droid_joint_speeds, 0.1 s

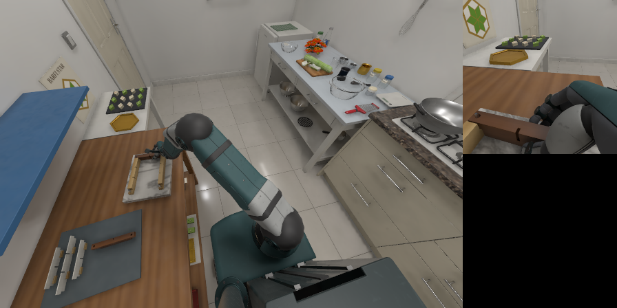R joints -36 53 93 -18 59, 607 446 45, 5 67 -74, 99 -12 -5, 23, tips 15 26 125, 24 64 125, 6 65 125. Torso joints 651. Base. Camera 10 155 753, 56 -15 -81, -25 -97 0

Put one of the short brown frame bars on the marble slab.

[0.00, 0.00, 0.00, 0.00, 0.00, 0.69, 0.000, 0.000, 0.000, 0.000, 0.010, 0.010, 0.000, 0.000, 0.000, 0.000, 0.000, 0.000, 0.00]
